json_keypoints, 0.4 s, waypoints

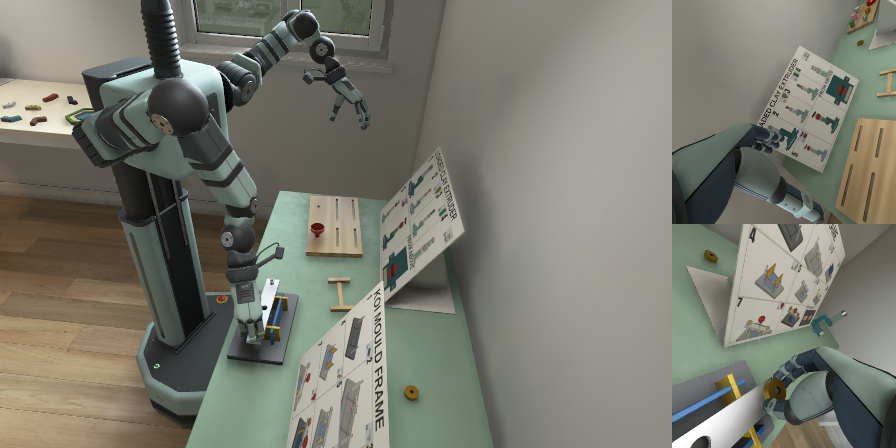R 467 -280 88, 0 2 -100, 65 -76 -1, 22, tips 11 21 104, 20 55 105, 5 56 105, -9 36 47. L 401 299 330, 0 0 -100, -100 0 0, 81, tips 13 10 103, 18 -89 104, 3 -89 105, -11 -90 102. Base. Camera 826 -722 792, -32 73 -60, 90 43 6
{"right": {"points": [466.8, -282.4, 207.7, 453.8, -264.4, 87.9, 481.0, -296.4, 87.5], "thumb": [10.9, 21.0, 104.5], "index": [19.8, 55.3, 104.6], "middle": [4.6, 56.1, 105.0], "ring": [-8.9, 35.8, 46.9]}, "left": {"points": [400.9, 298.5, 449.7, 350.4, 298.6, 329.8, 451.0, 298.6, 329.6], "thumb": [12.6, 10.3, 103.3], "index": [17.7, -89.0, 104.3], "middle": [3.3, -89.5, 105.3], "ring": [-10.6, -90.1, 102.1]}, "base": [0.0, 0.0, 0.000]}

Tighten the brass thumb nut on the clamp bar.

{"right": {"points": [466.6, -283.6, 208.3, 469.6, -269.0, 88.4, 463.9, -295.9, 88.2], "thumb": [13.9, 36.0, 100.5], "index": [18.9, 49.6, 103.0], "middle": [4.5, 48.6, 102.1], "ring": [-8.8, 35.9, 46.8]}, "left": {"points": [400.6, 298.5, 449.8, 350.1, 298.6, 329.9, 450.7, 298.6, 329.7]}}
